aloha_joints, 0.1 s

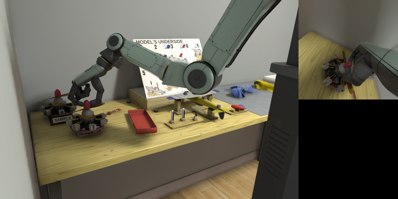R joints -44 20 89 28 -82 -45, 422 479 900, -1 3 -100, -2 100 3, 9, tips 22 37 128, 24 75 130, 8 54 76, -13 50 68. Torso joints 706. Camera -414 446 1196, 92 -23 -31, -24 -97 2
[-0.762, 0.344, 1.557, 0.492, -1.432, -0.779, 0.08, 0.022, 0.037, 0.128, 0.024, 0.075, 0.130, 0.008, 0.054, 0.076, -0.013, 0.050, 0.068, 0.706]

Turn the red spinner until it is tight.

[-0.811, 0.271, 1.663, 0.319, -1.327, -0.461, 0.00, 0.023, 0.044, 0.125, 0.025, 0.069, 0.127, 0.008, 0.054, 0.076, -0.013, 0.050, 0.068, 0.706]
